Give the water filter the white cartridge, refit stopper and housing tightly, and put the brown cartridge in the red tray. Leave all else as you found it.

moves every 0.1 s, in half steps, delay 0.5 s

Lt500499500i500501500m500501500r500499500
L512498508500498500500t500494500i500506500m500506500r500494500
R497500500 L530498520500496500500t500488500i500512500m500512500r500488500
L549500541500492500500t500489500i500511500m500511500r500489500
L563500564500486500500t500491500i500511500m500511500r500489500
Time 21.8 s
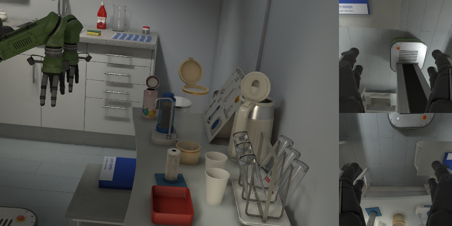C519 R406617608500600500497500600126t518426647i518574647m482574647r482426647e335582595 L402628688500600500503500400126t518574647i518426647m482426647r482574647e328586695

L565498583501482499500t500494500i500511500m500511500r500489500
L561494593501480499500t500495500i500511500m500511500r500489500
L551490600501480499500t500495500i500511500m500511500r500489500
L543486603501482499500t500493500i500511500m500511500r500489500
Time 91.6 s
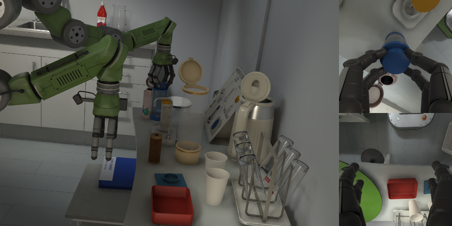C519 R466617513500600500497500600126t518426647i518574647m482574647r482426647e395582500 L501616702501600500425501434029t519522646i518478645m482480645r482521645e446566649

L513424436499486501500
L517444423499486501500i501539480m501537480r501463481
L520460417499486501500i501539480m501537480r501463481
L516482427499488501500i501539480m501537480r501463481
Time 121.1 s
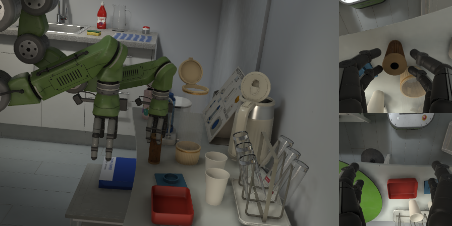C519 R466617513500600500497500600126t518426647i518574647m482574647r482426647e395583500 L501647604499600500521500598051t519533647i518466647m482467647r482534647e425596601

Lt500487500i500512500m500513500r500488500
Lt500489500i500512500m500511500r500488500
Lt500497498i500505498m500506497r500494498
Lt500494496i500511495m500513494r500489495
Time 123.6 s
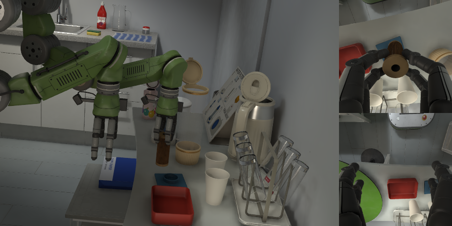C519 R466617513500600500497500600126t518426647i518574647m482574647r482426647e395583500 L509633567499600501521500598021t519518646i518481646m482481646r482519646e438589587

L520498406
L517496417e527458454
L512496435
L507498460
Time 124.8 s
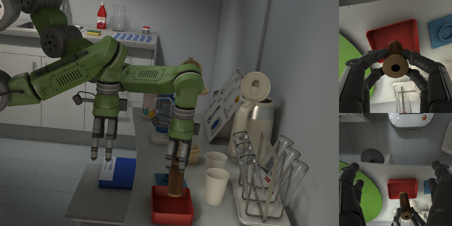C519 R466617513500600500497500600126t518426647i518574647m482574647r482426647e395583500 L518633523500600500521500598021t519518646i518481646m482481646r482519646e453575564

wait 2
L499516501
L499536501
L497548503
L497550503
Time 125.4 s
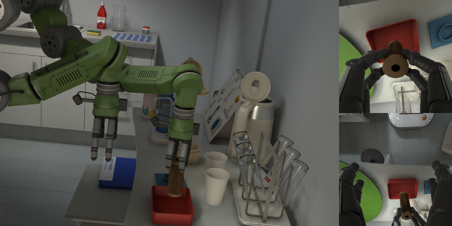C519 R466617513500600500497500600126t518426647i518574647m482574647r482426647e395583500 L518633524500600500521500598021t519518646i518481646m482481646r482519646e452575564

L499540501
L499526501
L496512502
hold
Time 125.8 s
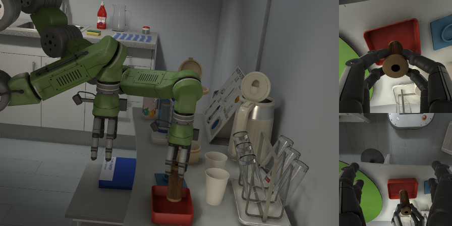C519 R466617513500600500497500600126t518426647i518574647m482574647r482426647e395583500 L518640524499600500521500598021t519518646i518481646m482481646r482519646e453576564

hold
hold
L499500501t500491496i500513495m500515495r500486495
Lt500497499i500505499m500505499r500495499
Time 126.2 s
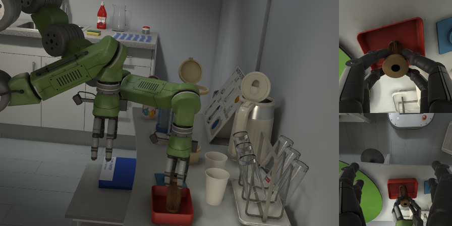C519 R466617513500600500497500600126t518426647i518574647m482574647r482426647e395583500 L518646524500600500521500598021t519518646i518481646m482481646r482519646e453578564

Lt500501500i500499500m500499500r500501500
Lt500501500i500499500m500499500r500501500
Lt500502500i500499500m500498500r500501500
Lt500502500i500498500m500498500r500502500
Lt499506500i500494500m500494500r500506500
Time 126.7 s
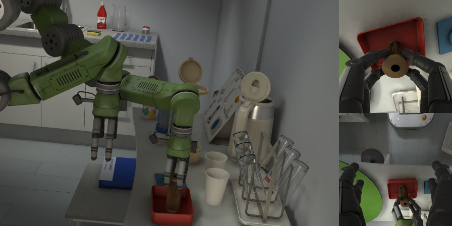C519 R466617513500600500497500600126t518426647i518574647m482574647r482426647e395583500 L518646524500600500521500598022t519518646i518481646m482481646r482520646e453578564

Lt499508500i500491500m500492500r500509500
Li500493500m500494500
Li500497500r500503500
L499494501t500503500i500497500m500497500r500502500
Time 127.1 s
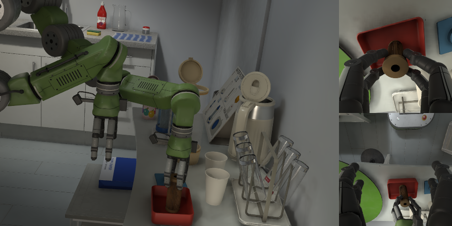C519 R466617513500600500497500600126t518426647i518574647m482574647r482426647e395583500 L518646524500600500521500598027t519521646i518478646m482478646r482522646e453578564

L499482501t500508500i500492500m500492500r500507500
L497466503t500513500i500487500m500487500r500513500
L497446503
L497428503
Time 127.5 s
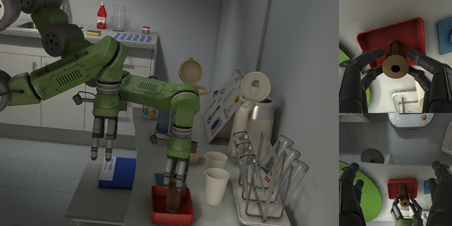C519 R466617513500600500497500600126t518426647i518574647m482574647r482426647e395583500 L518647524500600500521500598042t518529646i518470646m482471646r482530646e453578564

L499418501
L499422501
L499436501
L499456501
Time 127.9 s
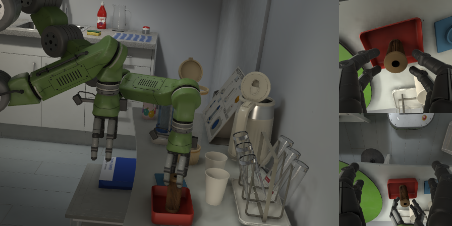C519 R466617513500600500497500600126t518426647i518574647m482574647r482426647e395583500 L518640524500600500521500598065t518541646i518460646m482460647r482540646e452577564

L499476501
hold
hold
hold
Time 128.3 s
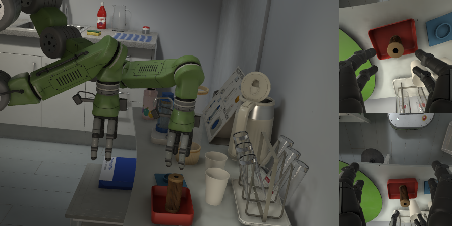C519 R466617513500600500497500600126t518426647i518574647m482574647r482426647e395583500 L518624524500600500521500598069t518542646i518458646m482458646r482543646e453572564

hold
hold
L496498502
hold
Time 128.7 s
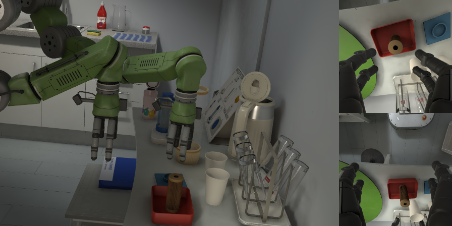C519 R466617513500600500497500600126t518426647i518574647m482574647r482426647e395583500 L518621524500600500521500598069t518542646i518458646m482458646r482543646e453571564

hold
hold
hold
hold
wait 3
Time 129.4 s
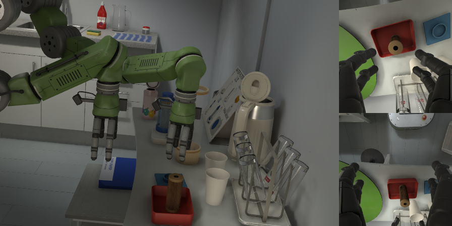C519 R466617513500600500497500600126t518426647i518574647m482574647r482426647e395583500 L518621524500600500521500598069t518542646i518458646m482458646r482543646e453571564

hold
hold
hold
hold
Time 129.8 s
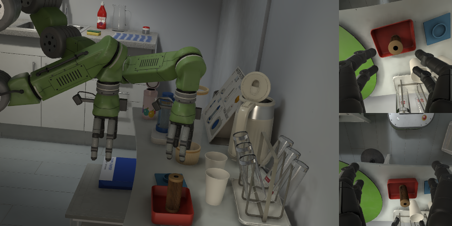C519 R466617513500600500497500600126t518426647i518574647m482574647r482426647e395583500 L518621524500600500521500598069t518542646i518458646m482458646r482543646e453571564

hold
hold
hold
hold
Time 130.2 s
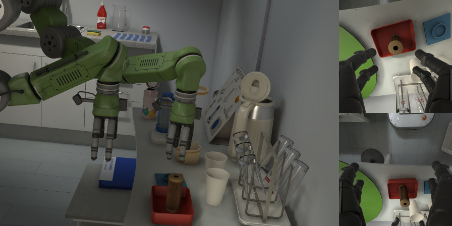C519 R466617513500600500497500600126t518426647i518574647m482574647r482426647e395583500 L518621524500600500521500598069t518542646i518458646m482458646r482543646e453571564

done
